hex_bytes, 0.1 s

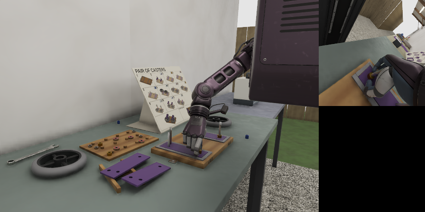R 122 287 639, -2 100 -1, -34 -2 -94, 15, tips 14 20 90, 14 57 91, 5 36 59, -8 34 52, -18 33 47. Base. Camera 307, 0 21 98, 100 -1 0

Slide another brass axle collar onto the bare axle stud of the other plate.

8028007F9800800800CB98008008008008008008008008008018028128067F680D800800800
